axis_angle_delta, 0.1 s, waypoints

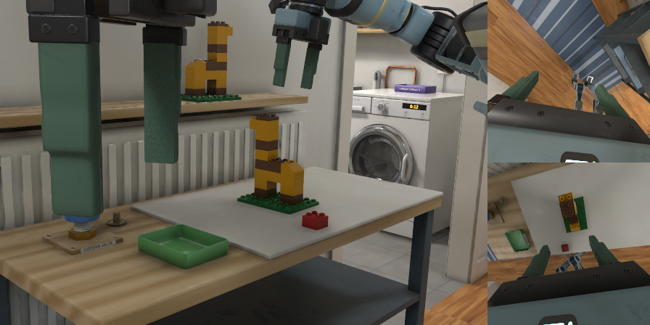R 434 -445 1046, 12 2 -99, -52 -85 -8, 75. L 464 317 1042, 0 0 -100, 0 -100 0, 110. Base. Camera 354 602 1103, 16 -97 -20, -99 -16 3

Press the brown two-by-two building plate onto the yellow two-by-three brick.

right position: -3.4 2.5 0.6; rotation: 0.39 -0.92 -0.01 3.8
left position: 0.0 0.0 0.0
base: 0.0 0.0 0.0
